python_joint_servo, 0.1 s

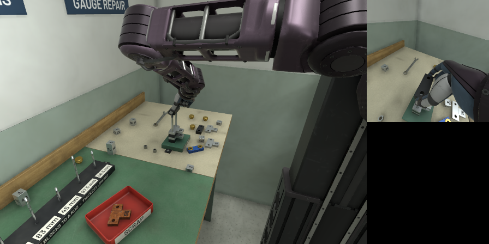R joints 139 92 74 101 -25 -40 -46, -278 -534 1009, 1 -47 -88, -100 -2 -1, 38, tips 12 5 105, 13 74 105, 5 38 53, -8 36 47, -18 35 43. Torso joints 817. Base. Camera 413 -270 1344, -84 -28 -47, -32 95 2
arm.servo_j([2.421, 1.612, 1.291, 1.769, -0.430, -0.702, -0.804])
arm.gripper.move(0.038)
arm.move_thumb(0.012, 0.005, 0.105)
arm.move_index(0.013, 0.074, 0.105)
arm.move_middle(0.005, 0.038, 0.053)
arm.move_ring(-0.008, 0.036, 0.047)
arm.move_little(-0.018, 0.035, 0.043)
torso.move(0.817)
base.move(0.000, 0.000, 0.000)

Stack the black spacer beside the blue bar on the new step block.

arm.servo_j([2.428, 1.617, 1.295, 1.764, -0.416, -0.697, -0.817])
arm.gripper.move(0.023)
arm.move_thumb(0.014, 0.021, 0.104)
arm.move_index(0.014, 0.058, 0.104)
arm.move_ring(-0.008, 0.035, 0.048)
